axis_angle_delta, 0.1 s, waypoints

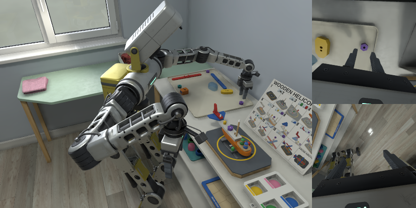R 331 -399 340, 0 0 -100, 0 -100 0, 110. L 530 495 72, 0 0 -100, 46 -89 0, 39. Base. Camera 476 -904 917, -30 77 -57, 94 34 -4

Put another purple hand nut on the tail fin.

right position: 0.1 0.0 0.0
left position: 0.0 -0.1 -3.6; rotation: 0.55 -0.46 -0.70 0.7
base: 0.0 0.0 0.0
